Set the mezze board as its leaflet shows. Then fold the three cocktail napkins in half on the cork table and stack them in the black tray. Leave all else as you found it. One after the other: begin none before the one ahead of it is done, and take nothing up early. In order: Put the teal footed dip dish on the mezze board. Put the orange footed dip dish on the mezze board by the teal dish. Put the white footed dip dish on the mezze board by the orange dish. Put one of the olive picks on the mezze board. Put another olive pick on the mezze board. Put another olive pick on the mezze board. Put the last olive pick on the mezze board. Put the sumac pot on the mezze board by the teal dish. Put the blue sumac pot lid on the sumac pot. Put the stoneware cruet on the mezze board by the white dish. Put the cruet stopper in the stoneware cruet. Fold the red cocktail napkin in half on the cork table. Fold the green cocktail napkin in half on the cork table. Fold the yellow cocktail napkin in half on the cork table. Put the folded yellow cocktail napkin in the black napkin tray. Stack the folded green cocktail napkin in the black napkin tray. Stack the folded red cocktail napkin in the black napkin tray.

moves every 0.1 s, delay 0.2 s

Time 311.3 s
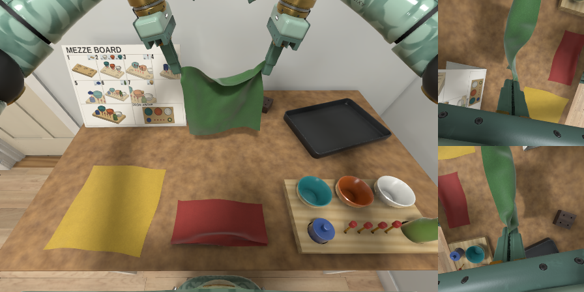C551 R530558361479598500500500600002e583528307 L473558361521598500501500400001e420529308 E500552

hold
R500500499
hold
hold
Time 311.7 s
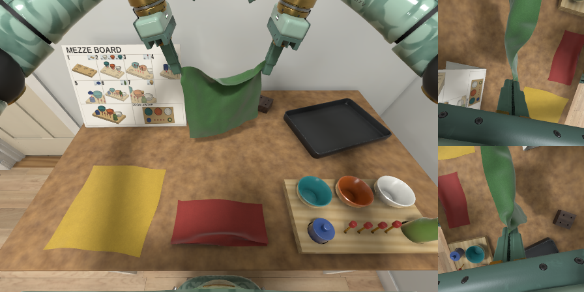C551 R531558361479598500500500600002e583528307 L473558361521598500501500400001e420529308 E500552

hold
hold
hold
hold
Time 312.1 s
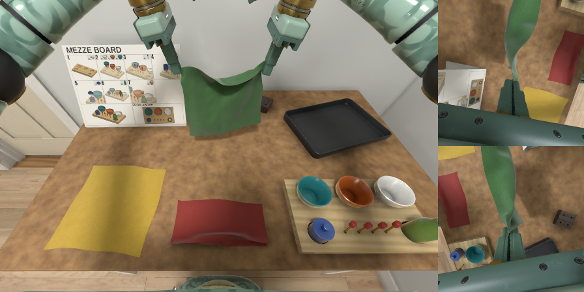C551 R531558361479598500500500600002e584528307 L473558361521598500501500400001e420529308 E500552

hold
hold
hold
hold
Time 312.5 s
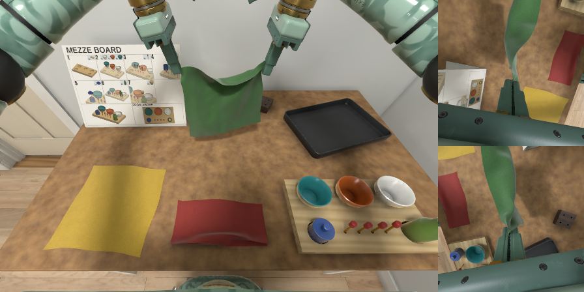C551 R531559361479598500500500600002e584528307 L473558361521598500501500400001e420529308 E500552

hold
hold
hold
hold
